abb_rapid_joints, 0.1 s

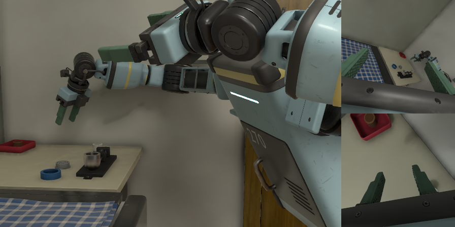R joints 105 73 -66 79 -117 82 48, 561 -632 967, 32 -32 -89, -69 -73 2, 54. L joints 41 96 12 129 -36 23 -6, 446 243 1247, 59 -80 -7, -71 -56 42, 110. Torso joints 390. Base. Camera 544 981 1248, -21 -96 -16, -98 21 0
T_ROB_R: MoveAbsJ [104.6,72.7,-66.3,78.9,-116.7,82.4,47.6], vmax, fine, tool0;
T_ROB_R: g_MoveTo 53.6;
T_ROB_L: MoveAbsJ [41.4,96.0,12.2,128.6,-36.4,23.1,-6.0], vmax, fine, tool0;
T_ROB_L: g_MoveTo 110.0;
Set_torso [390.0];
Set_base [0.0,0.0,0.0];

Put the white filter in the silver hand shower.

T_ROB_R: MoveAbsJ [104.6,72.6,-66.3,78.9,-116.7,82.4,47.5], vmax, fine, tool0;
T_ROB_L: MoveAbsJ [41.3,96.1,12.3,128.6,-36.3,23.0,-6.1], vmax, fine, tool0;
Set_base [-9.1,27.9,-4.0];
